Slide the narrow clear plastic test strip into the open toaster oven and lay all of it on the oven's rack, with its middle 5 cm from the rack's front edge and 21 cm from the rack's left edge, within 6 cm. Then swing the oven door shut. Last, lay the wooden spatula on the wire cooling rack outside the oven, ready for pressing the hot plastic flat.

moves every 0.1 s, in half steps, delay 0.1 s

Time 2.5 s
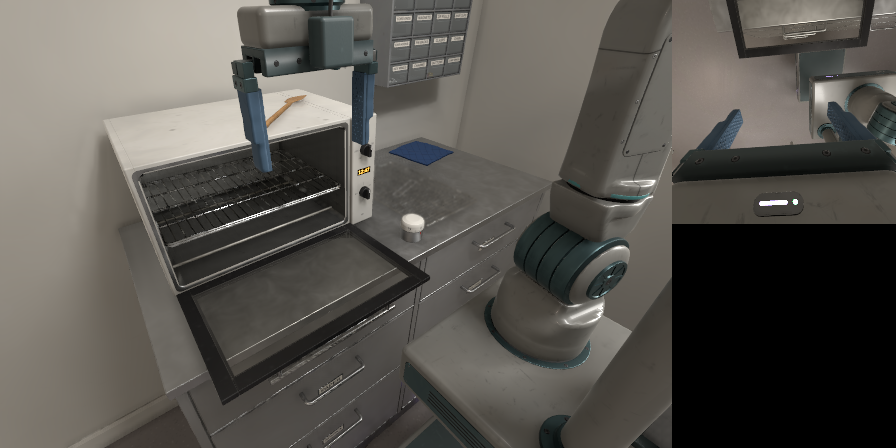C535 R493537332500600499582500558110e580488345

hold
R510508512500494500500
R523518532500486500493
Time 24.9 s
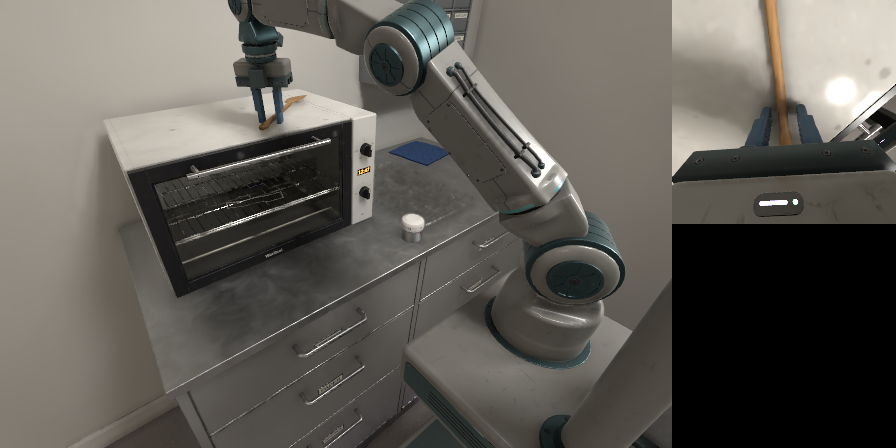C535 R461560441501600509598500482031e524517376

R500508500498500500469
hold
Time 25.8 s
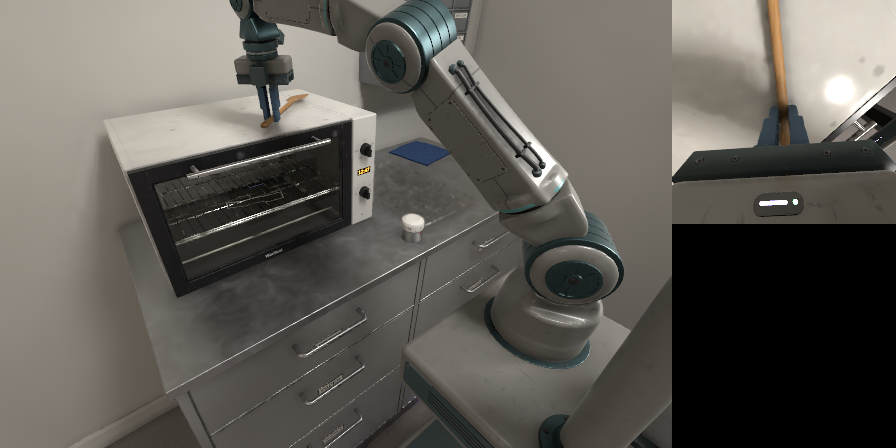C535 R462558440501600508598500482011e525516376

R520456487
R516464489
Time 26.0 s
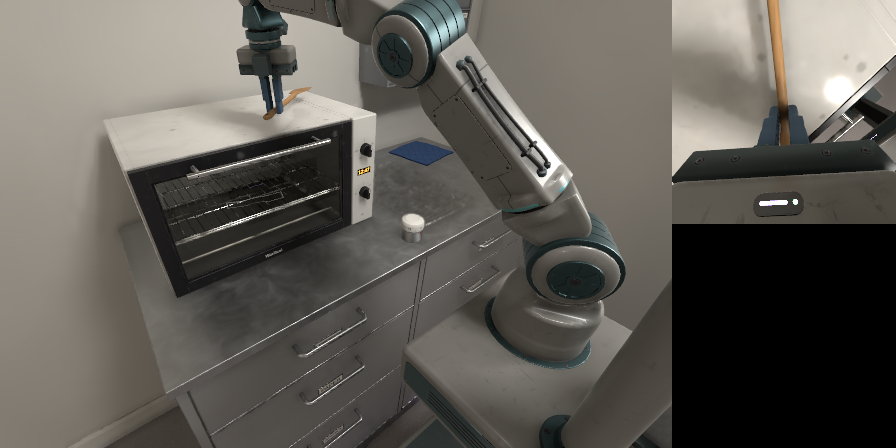C535 R465552438501600508598500482011e527514374

R511478494
R506490499
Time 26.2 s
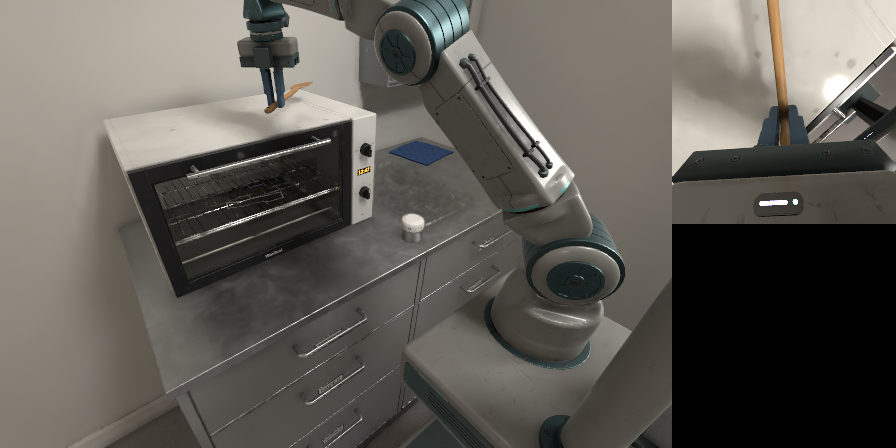C535 R466550437501600508598500482011e527513373

hold
hold
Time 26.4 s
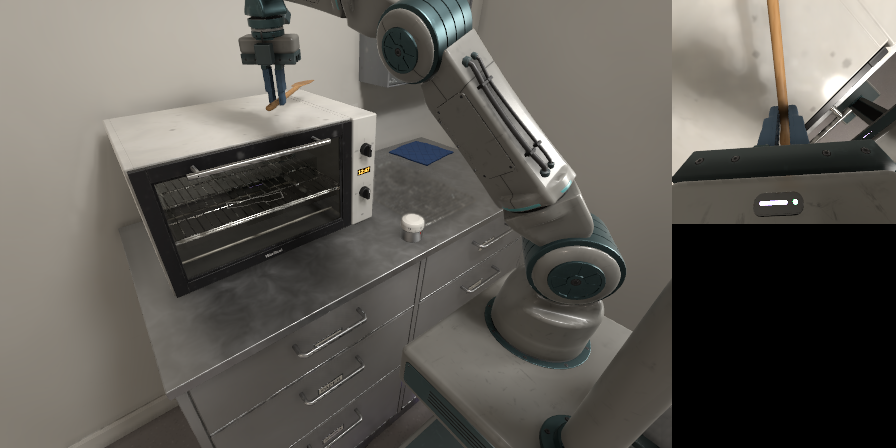C535 R467549437501600508598500482011e528512373

hold
R527498511502494500500
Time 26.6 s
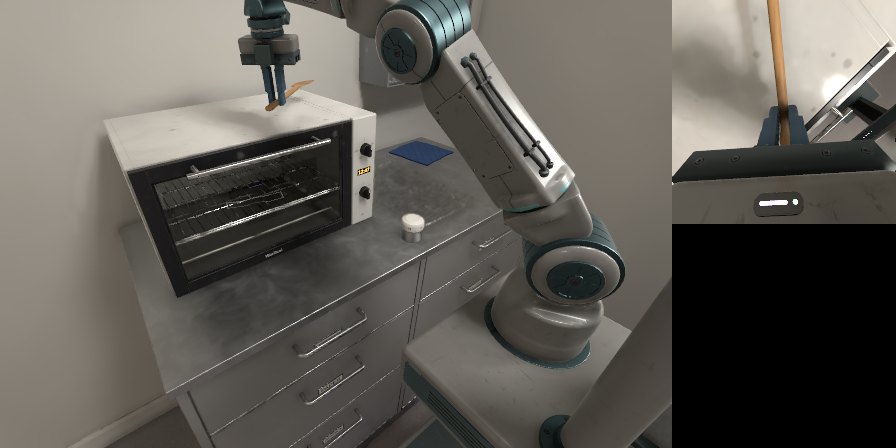C535 R467549437501600508598500482011e528512373

R553496525500490500500
R587494539500484500500
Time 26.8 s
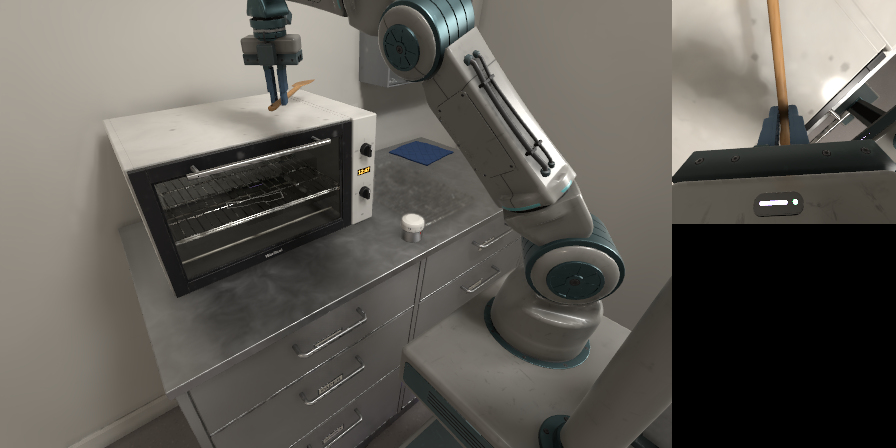C535 R469549438501600509599500485011e529512373

R603494548500480500500
R613494552500476500500
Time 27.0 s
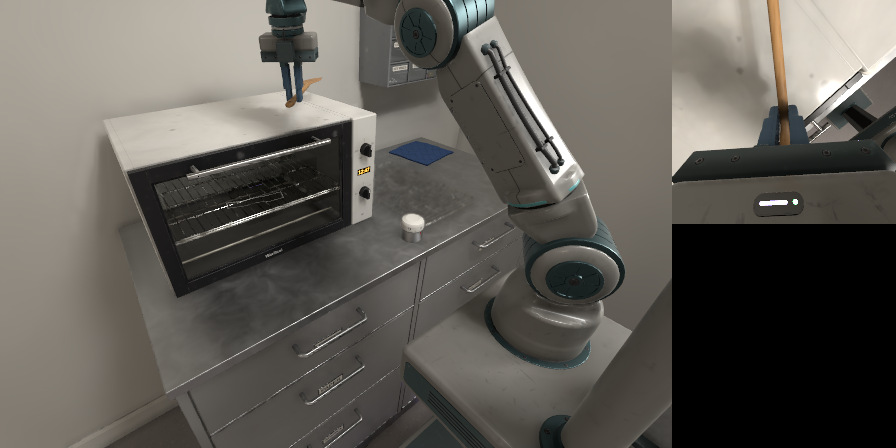C535 R476548441501600508599500489011e534508373

R615492552500476498500
R617494554500476498500
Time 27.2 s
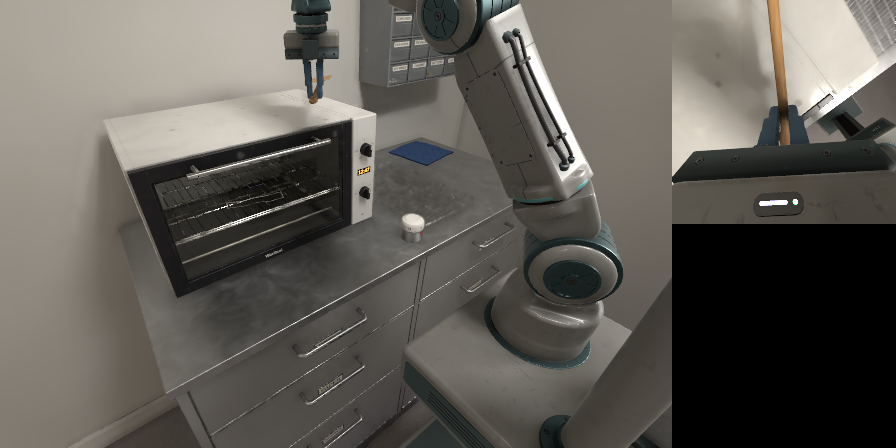C535 R490547448499600508600501499011e540504372

R617494554500476498500
R617494552500476500500
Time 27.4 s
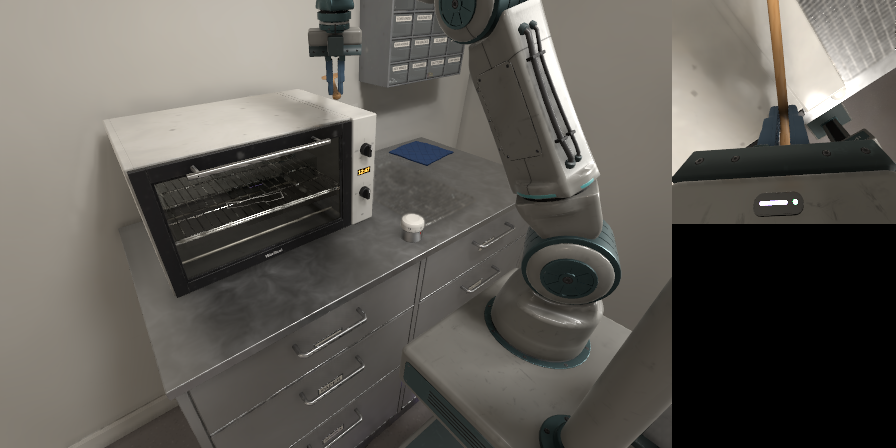C535 R501547453499600508600500507011e546501373

R617494554500476500500
R617494554500476500500
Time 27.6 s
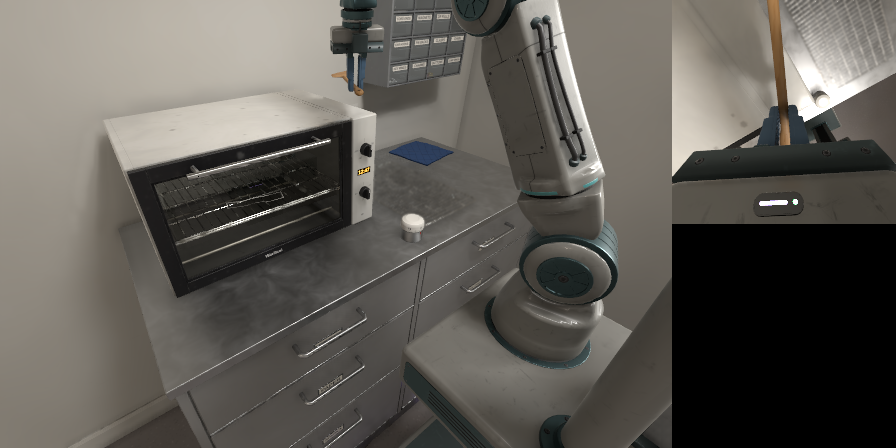C535 R510546457499600508599500514011e551499375

R617494554500476498500
R617494552500476498500
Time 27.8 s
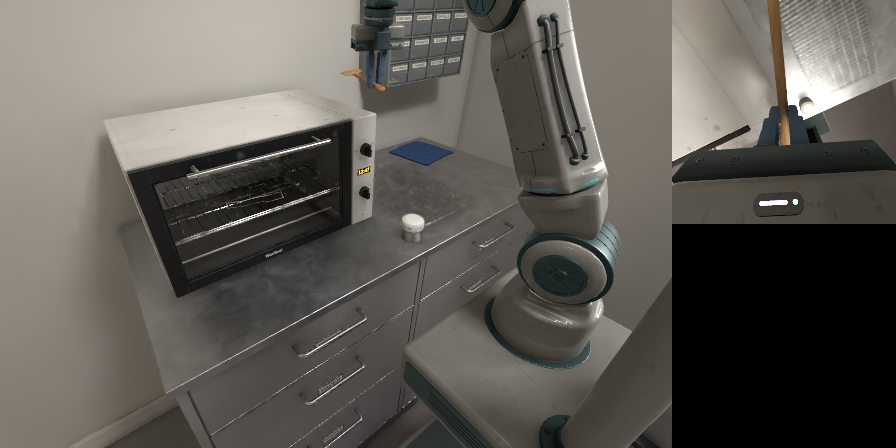C535 R525546464498600508597501524011e556499377

R615496552500476500500
R609512551502478500500e523508532
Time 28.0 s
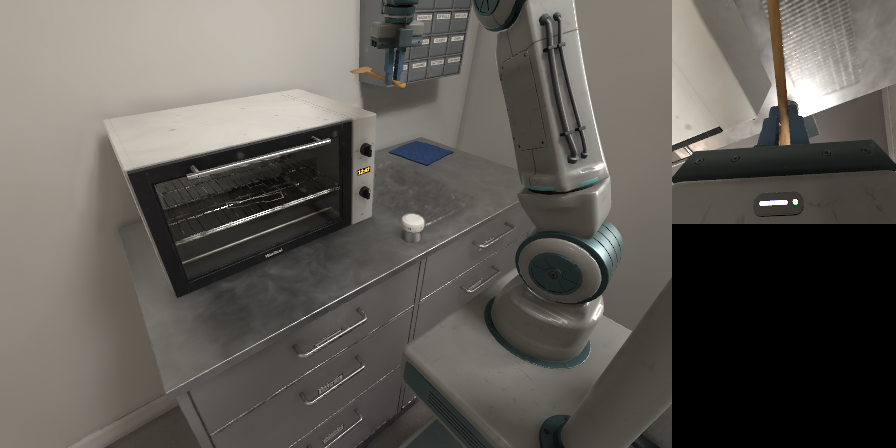C535 R537545469497600508595500532011e559498379

R601530548502478500500e519508530
R583556538500480498500
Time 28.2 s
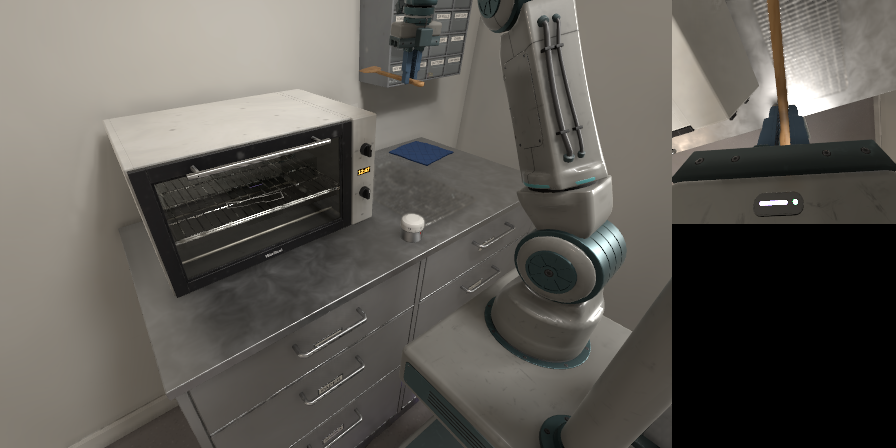C535 R548547475496600508592500540011e562499383

R568576530500484498500
R545602520500488500500
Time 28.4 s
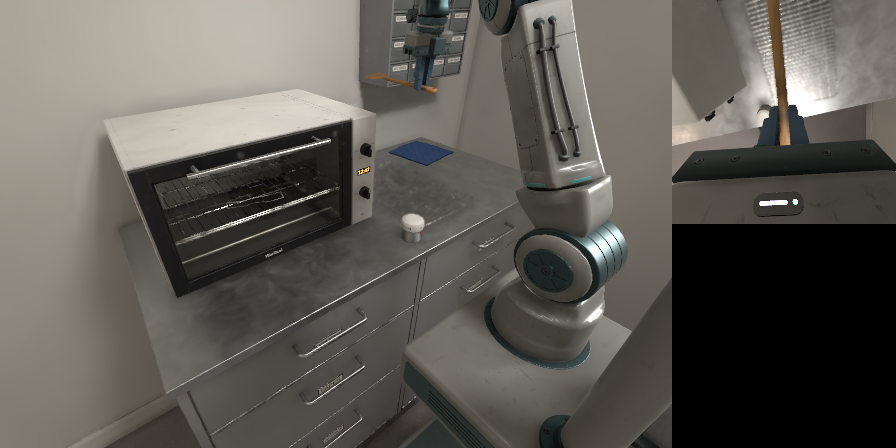C535 R556553479496600507589500546011e564500386

R531616511500492500500
R519624505500494500500
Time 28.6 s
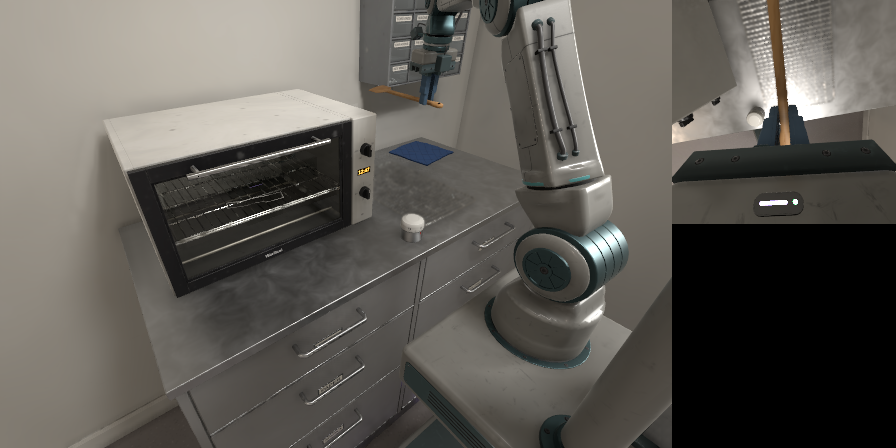C535 R560564480495600507587500549011e565501388

R513626504502494500500
R514628502502494500500
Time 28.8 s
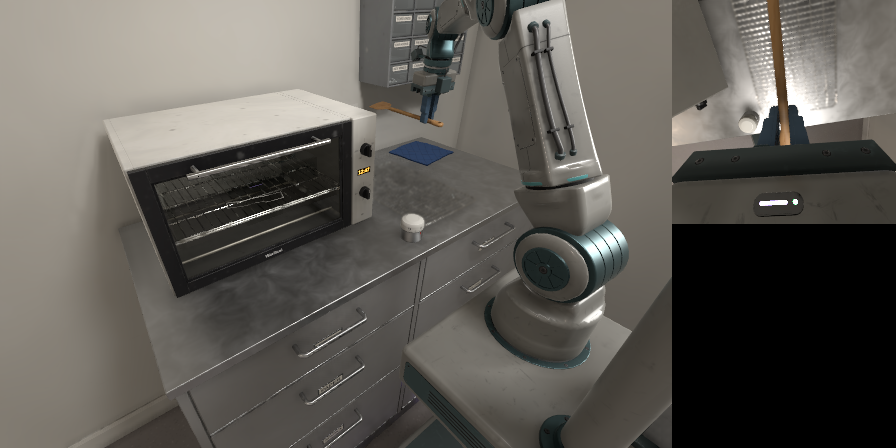C535 R562576481495600507586500551011e564502389

R514628502500494500500
R511626504500494500500
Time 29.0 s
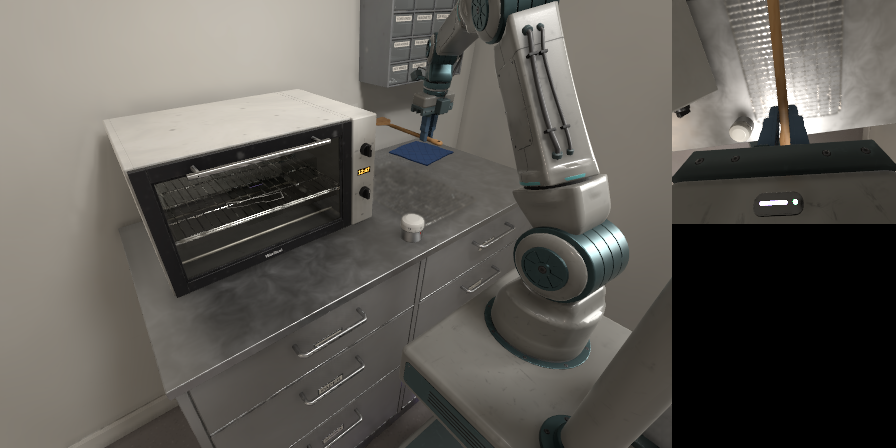C535 R563589481495600507585500553011e564503392

R511624504500496500500
R511622504500496500500e488538547
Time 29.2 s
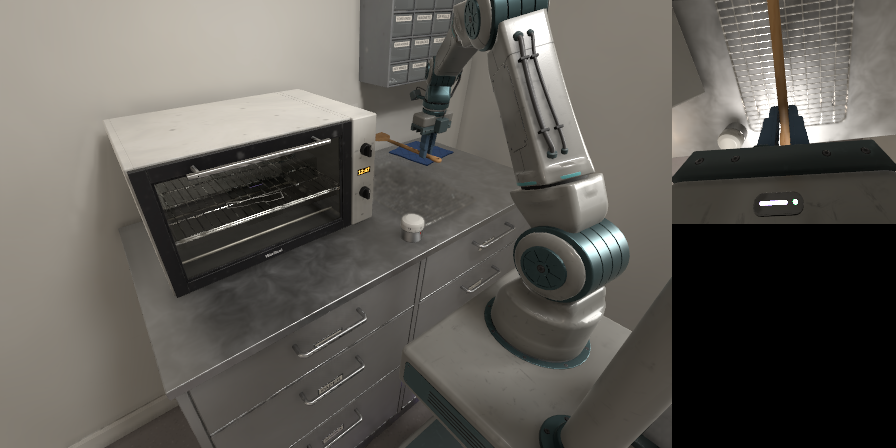C535 R564602482495600507584500554011e563506396

R514616502502496500500e490540549
R510598502502496500500
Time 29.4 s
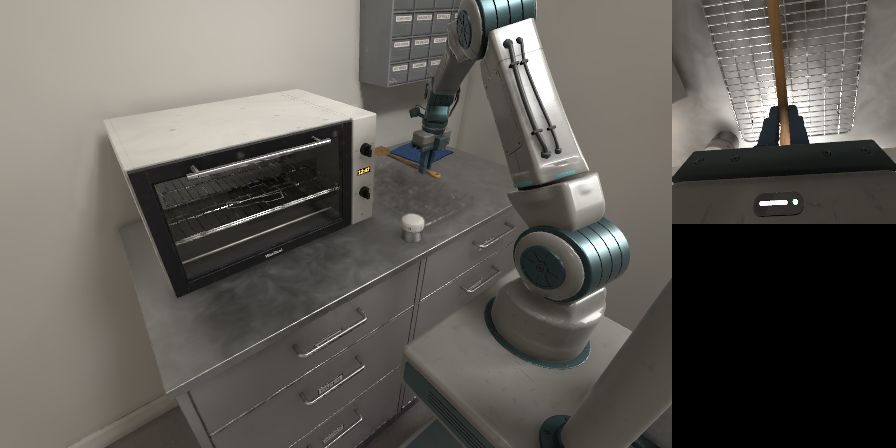C535 R566615482495600507583500555011e562510401

R508574501
R504552501500498500500
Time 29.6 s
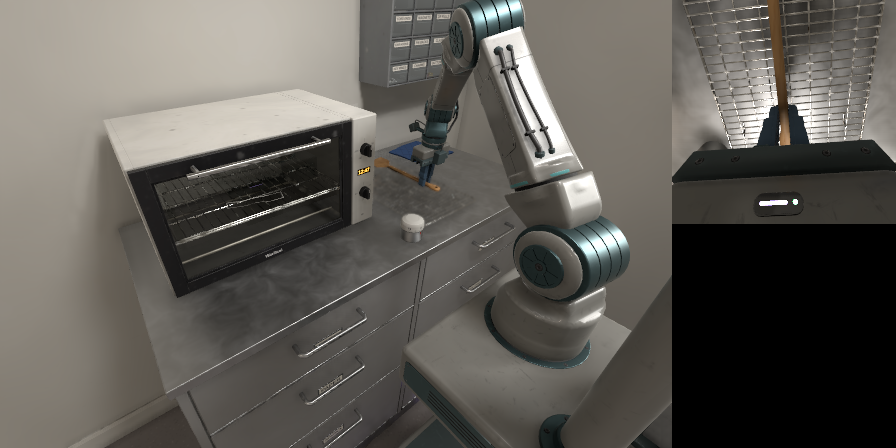C535 R567624482495600507583500556011e561514406

R500542500
R500538500
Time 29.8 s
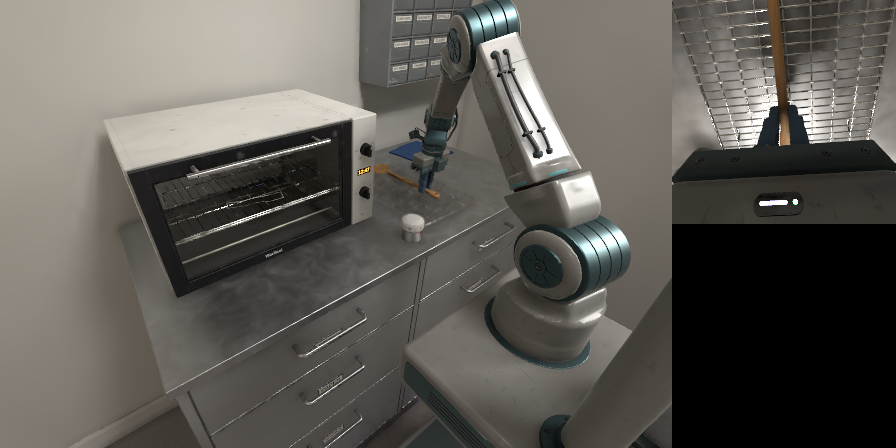C535 R567629482495600507582500557011e561516408

R502534500
R502522500
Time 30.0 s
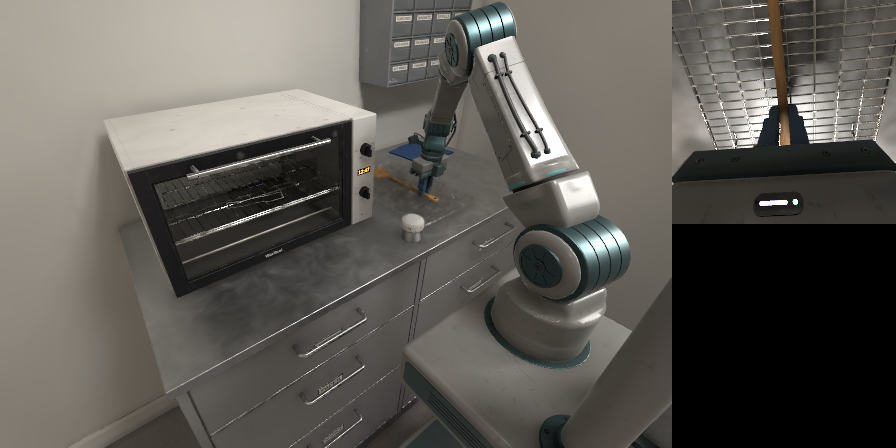C535 R567633482495600507582500557011e561518410

hold
hold
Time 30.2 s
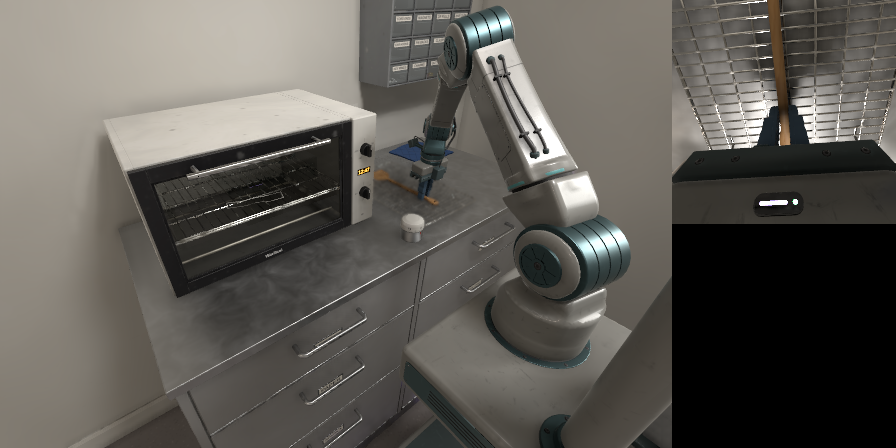C535 R567635482495600507582500557011e562519411

hold
hold
R500500500500500500523
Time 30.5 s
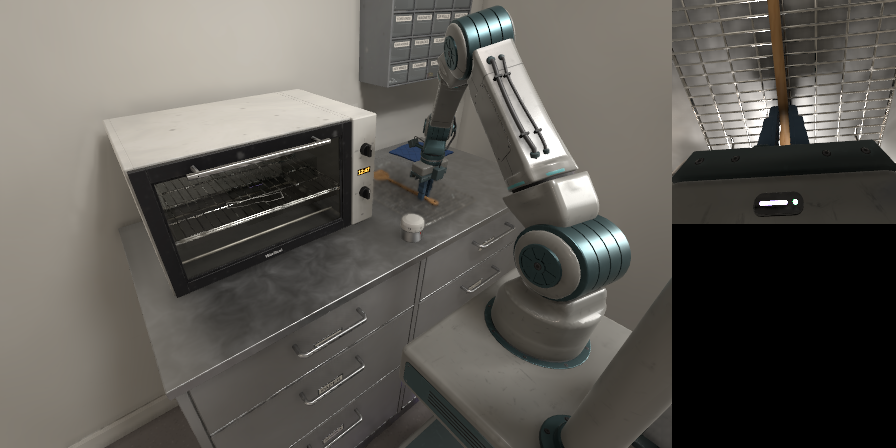C535 R567635482495600507582500557011e562519411

hold
hold
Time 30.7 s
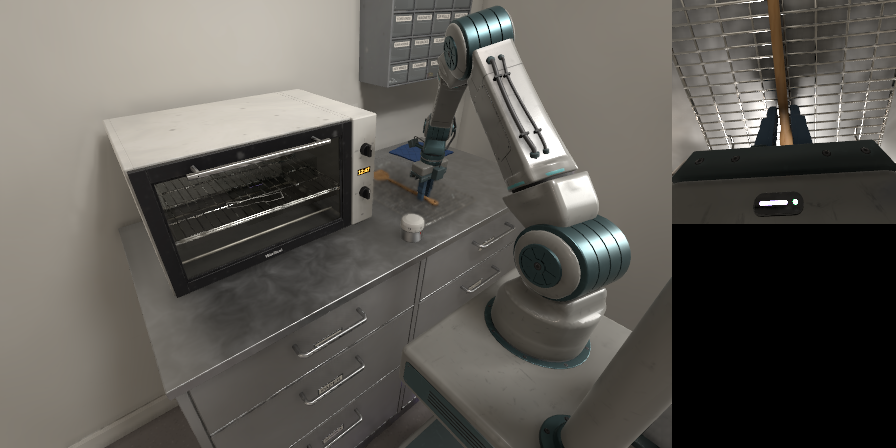C535 R567635482495600507582500557031e561519411

hold
R500490500500500500503
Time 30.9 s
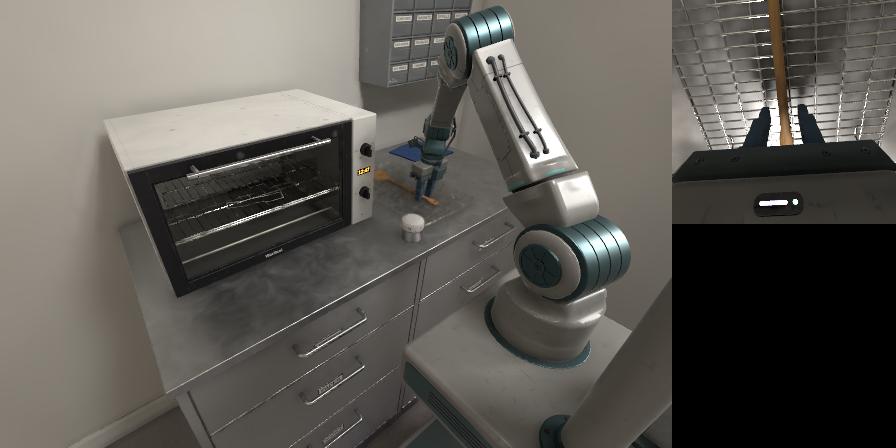C535 R567635482495600507582500557034e561519411

R500470498
R500446498500500500505
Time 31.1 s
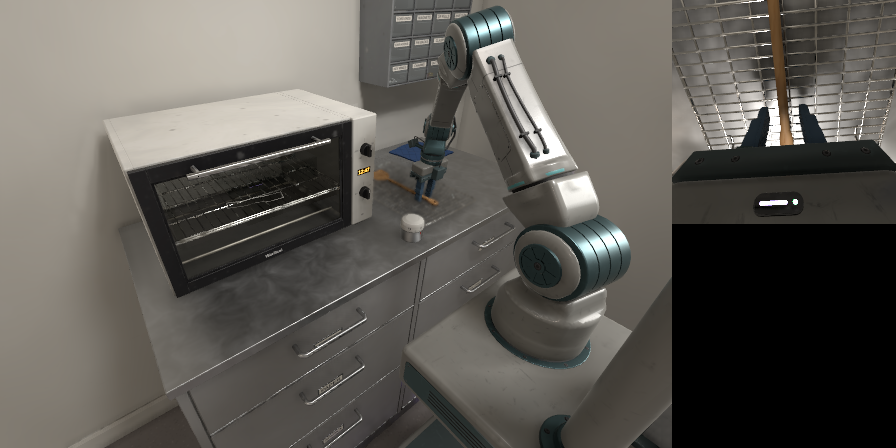C535 R567635482495600507582500557037e562519411

R501426496
R503416496500500500505
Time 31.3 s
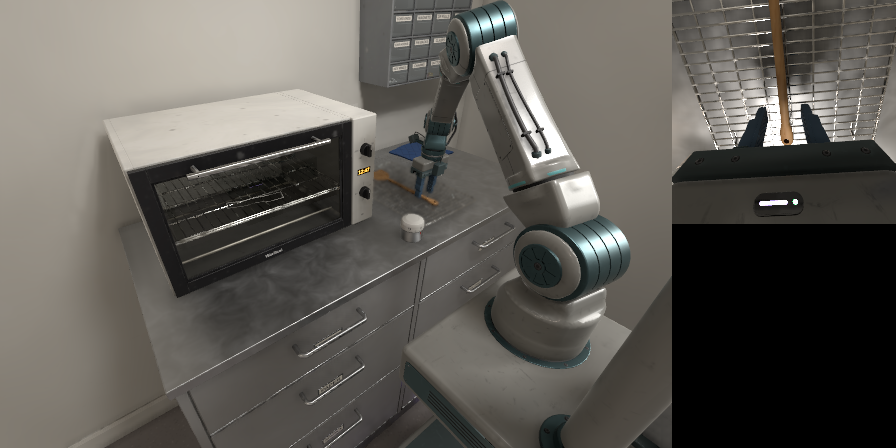C535 R567630482495600507582500557042e562517409

R505412497
R502422498500500500503
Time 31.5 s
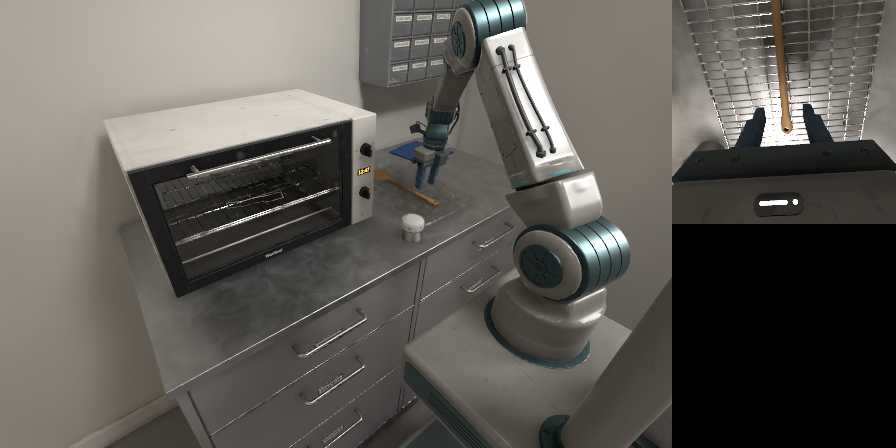C535 R568621482495600507582500557047e563513405

R502436498
R500458498
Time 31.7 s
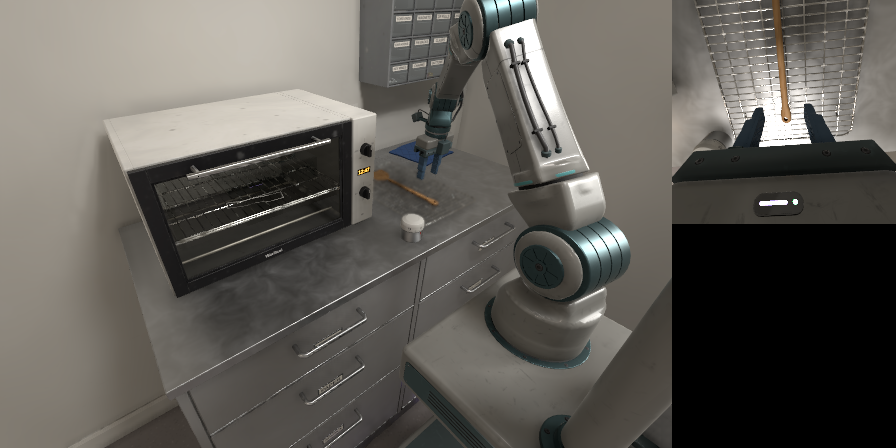C535 R568613481495600507582500557050e564510401

hold
R500496500
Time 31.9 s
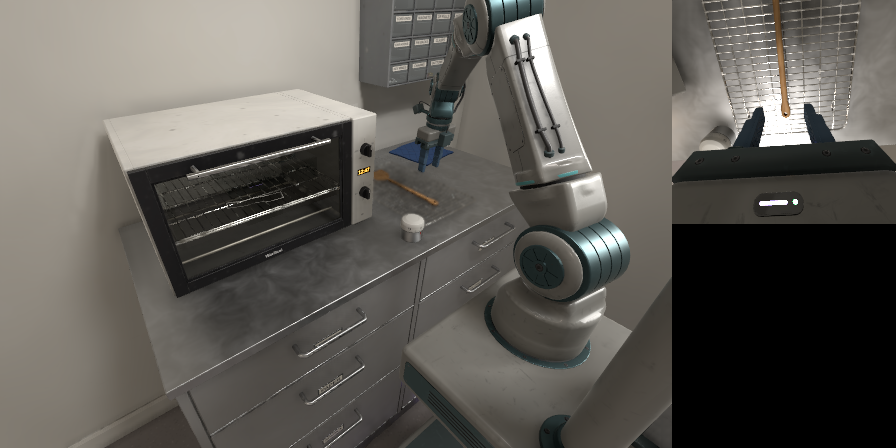C535 R568608481495600507582500557050e564508399

hold
hold
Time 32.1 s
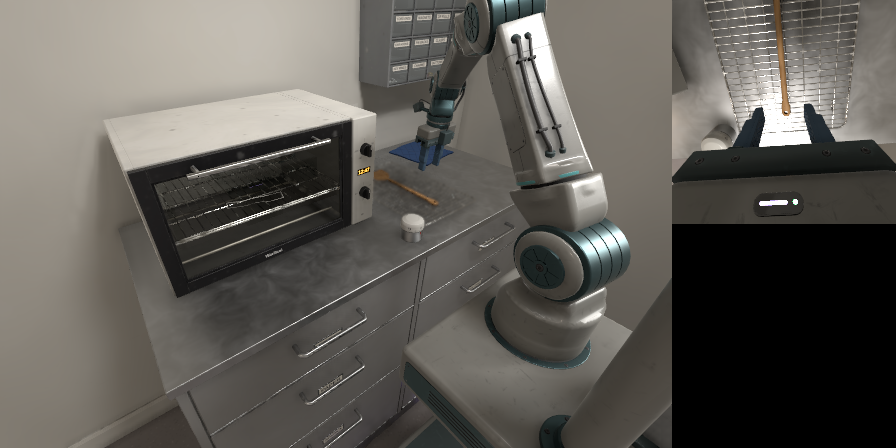C535 R568607481495600507582500557050e564508399

hold
hold
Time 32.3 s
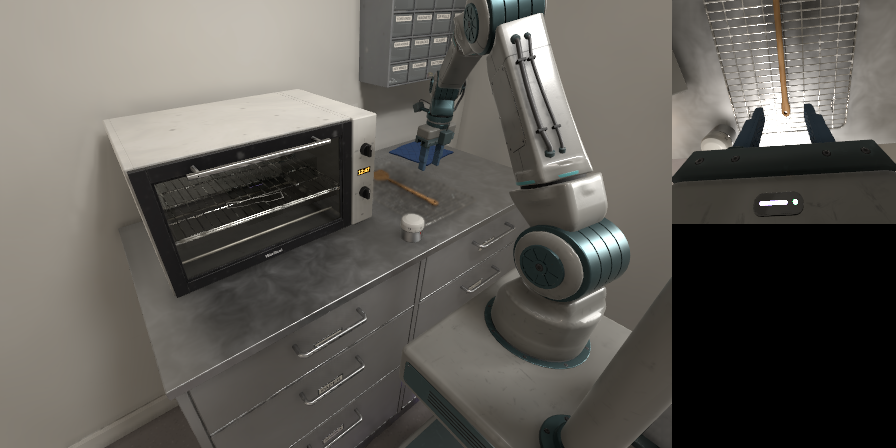C535 R568607481495600507582500557050e564508399

hold
hold
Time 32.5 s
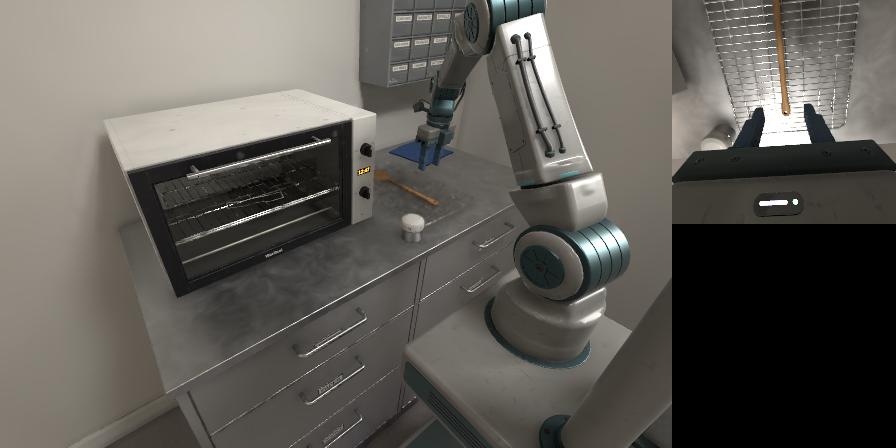C535 R568607481495600507582500557050e564508399

hold
hold
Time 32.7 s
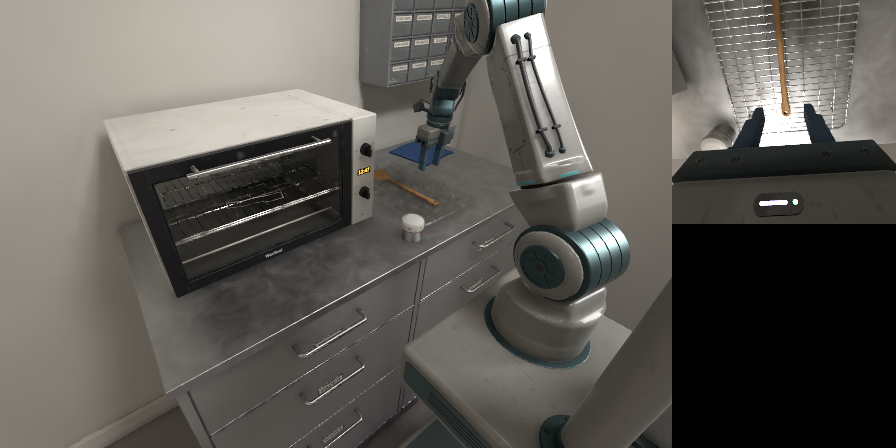C535 R568607481495600507582500557050e564508399

hold
hold
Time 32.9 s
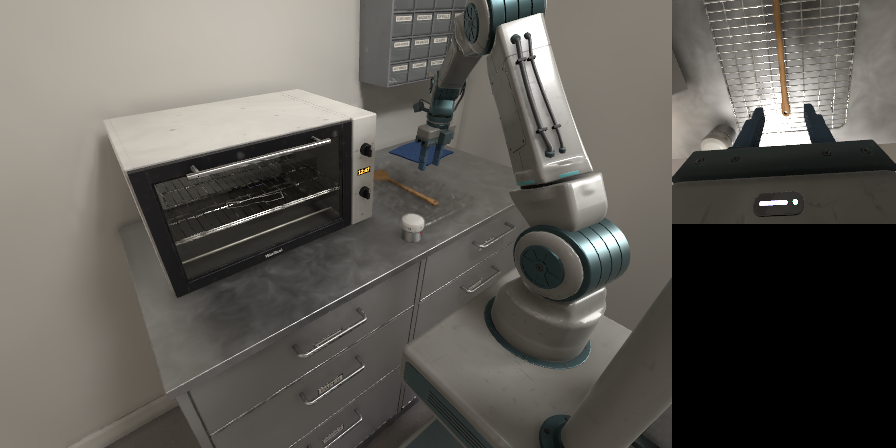C535 R568607481495600507582500557050e564508399

done
